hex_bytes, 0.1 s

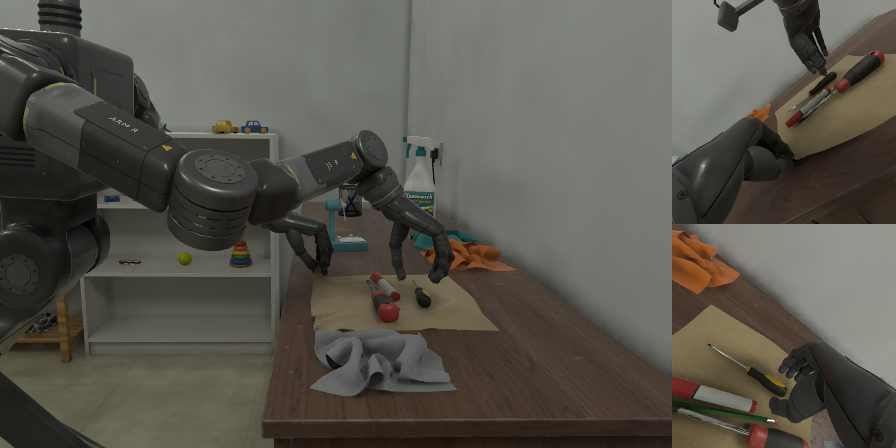R 143 250 897, 0 100 -1, 100 0 1, 38, tips 15 20 125, 21 74 126, 4 74 125, -13 74 122, -27 75 109. L -29 285 1044, 34 94 1, -94 34 -3, 0, tips 15 -42 125, 21 -54 127, 3 -48 126, -13 -47 122, -27 -49 110. Base. Camera 1108, 0 18 98, 100 -1 0

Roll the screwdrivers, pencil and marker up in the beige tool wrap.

81680D8137F981480E9A1800800800800800800800800800800800800800800800800800800800800800FFF800800800800800800800800800800800800800800800800800800
